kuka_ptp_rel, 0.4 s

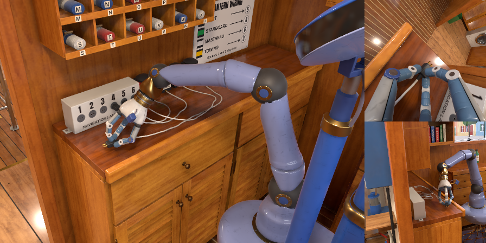R joints -20 14 1 91 38 54 -8, 517 309 45, 19 61 -77, 94 10 31, 14, tips 0 -18 146, 6 4 141, -16 11 146. Torso joints 289. Base. Camera -248 764 691, 59 -59 -55, -68 -73 4

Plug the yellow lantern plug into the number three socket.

PTP_REL {A1 -3.77, A2 -3.30, A3 -2.63, A4 2.28, A5 -6.57, A6 -8.69, A7 17.96}
GRIP(0.3)
SET_thumb({thumb_x 0.0, thumb_y 0.5, thumb_z -1.4})
SET_index({index_x -0.9, index_y 0.1, index_z -0.8})
SET_middle({middle_x -0.4, middle_y -0.8, middle_z -1.0})
